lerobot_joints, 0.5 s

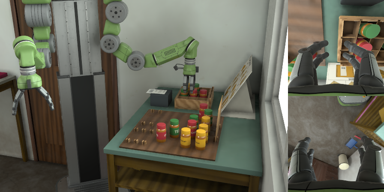R joints 9 -25 88 53 111 159 11, 462 -260 1021, 0 0 -100, 0 100 0, 126, tips 18 -74 147, 18 74 147, -18 74 147, -18 -74 147. L joints 71 -15 57 70 121 147 17, 208 567 929, -1 0 -100, -84 55 1, 40, tips 18 28 147, 18 -28 147, -18 -28 146, -18 28 146. Torso joints 777. Base. Camera 1774 -181 1502, -90 28 -33, 30 95 -2
{"right_j1.pos": 9.4, "right_j2.pos": -24.6, "right_j3.pos": 88.4, "right_j4.pos": 52.8, "right_j5.pos": 110.7, "right_j6.pos": 158.5, "right_j7.pos": 11.4, "right_grip.pos": 100, "right_thumb_x.pos": 18.4, "right_thumb_y.pos": -73.8, "right_thumb_z.pos": 146.7, "right_index_x.pos": 18.4, "right_index_y.pos": 73.7, "right_index_z.pos": 146.7, "right_middle_x.pos": -18.4, "right_middle_y.pos": 73.7, "right_middle_z.pos": 146.7, "right_ring_x.pos": -18.4, "right_ring_y.pos": -73.7, "right_ring_z.pos": 146.7, "left_j1.pos": 70.9, "left_j2.pos": -15.4, "left_j3.pos": 57.0, "left_j4.pos": 70.5, "left_j5.pos": 120.7, "left_j6.pos": 146.6, "left_j7.pos": 16.8, "left_grip.pos": 32, "left_thumb_x.pos": 18.3, "left_thumb_y.pos": 28.0, "left_thumb_z.pos": 146.5, "left_index_x.pos": 18.4, "left_index_y.pos": -27.7, "left_index_z.pos": 146.6, "left_middle_x.pos": -18.4, "left_middle_y.pos": -27.7, "left_middle_z.pos": 146.3, "left_ring_x.pos": -18.4, "left_ring_y.pos": 27.6, "left_ring_z.pos": 146.3, "t1.pos": 777.1, "forward.pos": 0.0, "left.pos": 0.0, "turn_left.pos": 0.0}

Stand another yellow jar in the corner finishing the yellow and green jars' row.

{"right_j1.pos": 9.4, "right_j2.pos": -24.7, "right_j3.pos": 88.5, "right_j4.pos": 52.8, "right_j5.pos": 110.7, "right_j6.pos": 158.6, "right_j7.pos": 11.3, "right_grip.pos": 100, "right_thumb_x.pos": 18.4, "right_thumb_y.pos": -73.8, "right_thumb_z.pos": 146.7, "right_index_x.pos": 18.4, "right_index_y.pos": 73.6, "right_index_z.pos": 146.7, "right_middle_x.pos": -18.4, "right_middle_y.pos": 73.6, "right_middle_z.pos": 146.7, "right_ring_x.pos": -18.4, "right_ring_y.pos": -73.6, "right_ring_z.pos": 146.7, "left_j1.pos": 53.8, "left_j2.pos": -4.2, "left_j3.pos": 48.1, "left_j4.pos": 68.0, "left_j5.pos": 121.4, "left_j6.pos": 146.2, "left_j7.pos": 34.3, "left_grip.pos": 32, "left_thumb_x.pos": 18.2, "left_thumb_y.pos": 28.5, "left_thumb_z.pos": 146.5, "left_index_x.pos": 18.4, "left_index_y.pos": -28.4, "left_index_z.pos": 146.9, "left_middle_x.pos": -18.4, "left_middle_y.pos": -27.6, "left_middle_z.pos": 146.3, "left_ring_x.pos": -18.4, "left_ring_y.pos": 28.2, "left_ring_z.pos": 146.3, "t1.pos": 777.1, "forward.pos": 0.0, "left.pos": 0.0, "turn_left.pos": 0.0}
